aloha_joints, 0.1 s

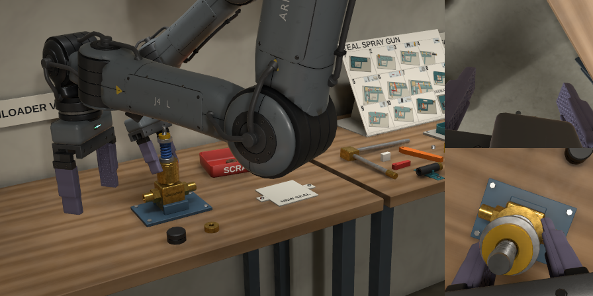R joints 46 9 4 13 -29 -80 31, 516 -309 963, -36 9 -93, 23 97 0, 49. L joints 6 -3 -20 95 -4 -102 24, 440 90 1072, 0 0 -100, 0 -100 0, 94. Torso joints 728. Base. Camera -50 794 1421, 34 -88 -33, -94 -34 -5
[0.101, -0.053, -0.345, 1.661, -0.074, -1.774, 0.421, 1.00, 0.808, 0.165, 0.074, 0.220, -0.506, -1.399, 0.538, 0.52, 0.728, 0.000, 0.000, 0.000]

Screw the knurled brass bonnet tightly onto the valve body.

[0.100, -0.052, -0.344, 1.662, -0.074, -1.774, 0.421, 1.00, 0.715, 0.200, 0.276, 0.350, -0.705, -1.398, 1.071, 0.41, 0.729, 0.000, 0.000, 0.000]
